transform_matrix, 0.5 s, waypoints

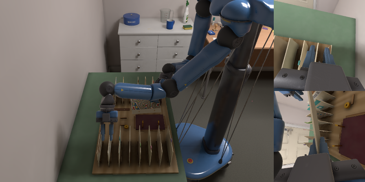R 406 224 178, 41 82 -40, 27 -53 -80, 6. L 649 495 190, 1 64 -77, 100 -1 1, 26. Base. Camera 525 1143 973, -1 -79 -62, -100 2 0
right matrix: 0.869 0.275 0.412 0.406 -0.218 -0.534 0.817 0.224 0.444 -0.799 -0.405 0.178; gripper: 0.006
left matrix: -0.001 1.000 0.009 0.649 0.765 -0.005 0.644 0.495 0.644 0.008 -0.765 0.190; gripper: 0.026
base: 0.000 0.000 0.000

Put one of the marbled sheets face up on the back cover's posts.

right matrix: 0.847 0.006 0.531 0.370 -0.502 -0.316 0.805 0.230 0.173 -0.949 -0.265 0.106; gripper: 0.000
left matrix: -0.001 1.000 0.010 0.649 0.765 -0.005 0.644 0.494 0.644 0.008 -0.765 0.190
